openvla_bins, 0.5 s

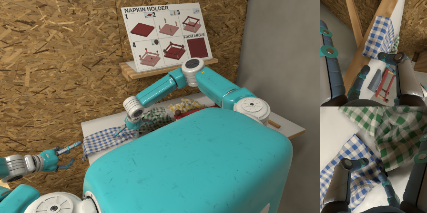R -130 115 989, -11 53 84, 41 79 -45, 30, tips 0 -22 123, 96 0 108, 0 22 123, -96 0 109. L -378 208 830, 45 4 89, -60 -73 34, 26, tips 0 20 123, 94 0 110, 0 -20 123, -92 0 112. Base. Camera 603, -4 -87 -49

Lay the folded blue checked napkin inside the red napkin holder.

134 129 112 128 128 128 61 128 128 128 128 128 128 128 128 128 128 128 128 128 128 128 128 128 128 52 128 128 128 128 128 128 128 128 128 128 128 128 128 128 128
